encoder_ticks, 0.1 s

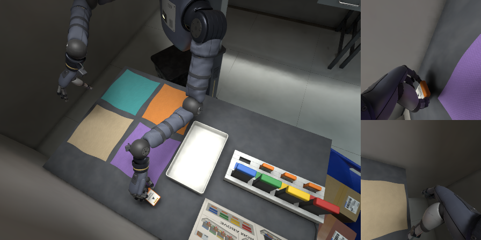R joints 85 13 -91 83 -130 76 -104, 623 21 200, 0 0 -100, 100 0 0, 96, tips 15 -12 123, 21 106 124, 4 106 125, -13 107 122, -28 104 102. L joints 19 16 18 84 -19 -70 -5, 538 539 42, -19 45 -87, -92 -40 0, 26, tips 15 -18 124, 15 -74 125, 6 -45 63, -10 -41 57, -22 -41 51. Torso joints 742. Base. Camera 425 732 891, -18 -45 -88, -88 48 -6
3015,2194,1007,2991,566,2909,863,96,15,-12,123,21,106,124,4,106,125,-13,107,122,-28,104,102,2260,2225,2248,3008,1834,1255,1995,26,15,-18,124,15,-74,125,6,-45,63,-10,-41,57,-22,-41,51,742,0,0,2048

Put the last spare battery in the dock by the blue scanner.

3015,2193,1007,2991,566,2909,863,96,15,-12,123,21,106,124,4,106,125,-13,107,122,-28,104,102,2274,2230,2294,3052,1893,1200,1980,10,16,-37,120,17,-55,121,6,-45,62,-10,-41,57,-21,-42,51,742,0,0,2048
